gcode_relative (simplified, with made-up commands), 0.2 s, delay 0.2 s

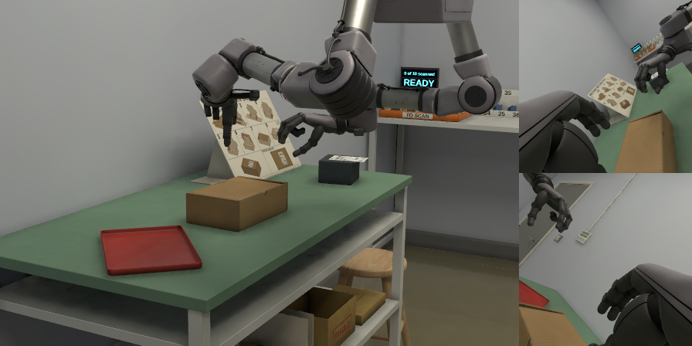R 371 -98 1040, 51 48 -71, 53 48 70, 36, tips 15 20 124, 23 71 125, 5 72 125, -11 40 66, -27 37 60. L 368 214 1123, 20 -37 -91, -43 80 -42, 72, tips 15 -4 125, 24 -91 126, 5 -90 126, -11 -40 66, -27 -38 60. Base. Camera -539 1656 1379, 49 -85 -21, -87 -50 0

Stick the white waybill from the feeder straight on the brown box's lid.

T1 G91 G1 X0.0 Y0.0 Z0.0 A0.0 B0.0 C0.0 S26.2
T1 M100 (thumb) 0.1 1.0 0.0
T1 M100 (index) -0.5 -1.0 0.0
T1 M100 (middle) 0.0 0.4 1.0
T1 M100 (ring) 0.0 0.1 -1.3
T1 M100 (little) 0.1 -0.3 -1.4
T2 G91 G1 X0.0 Y0.0 Z0.0 A0.0 B0.0 C0.0 S72.4
